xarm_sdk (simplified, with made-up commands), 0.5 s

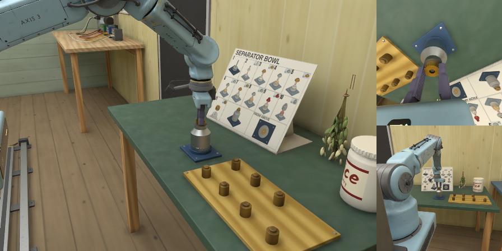R 713 17 103, -1 0 -100, 35 94 0, 27. Base. Camera 287 -787 449, 40 83 -38, 90 -43 0
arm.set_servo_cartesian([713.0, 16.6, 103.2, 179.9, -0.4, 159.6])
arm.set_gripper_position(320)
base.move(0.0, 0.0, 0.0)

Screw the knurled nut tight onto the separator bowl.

arm.set_servo_cartesian([724.4, 4.8, 103.0, 180.1, 0.1, 99.2])
arm.set_gripper_position(206)
base.move(0.0, 0.2, 0.0)
